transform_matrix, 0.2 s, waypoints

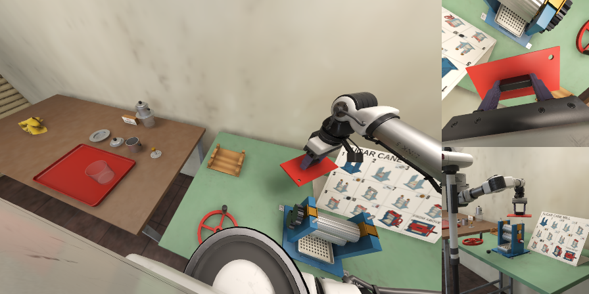R 643 -177 251, 1 -1 -100, -68 73 -1, 60. Base. Camera 246 25 669, 64 22 -73, 32 -95 0
matrix: -0.733 -0.680 0.010 0.643 -0.681 0.733 -0.007 -0.177 -0.003 -0.012 -1.000 0.251; gripper: 0.060
base: 0.000 0.000 0.000

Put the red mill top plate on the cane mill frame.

matrix: -0.884 -0.468 0.007 0.599 -0.468 0.884 -0.001 -0.202 -0.006 -0.004 -1.000 0.287; gripper: 0.050
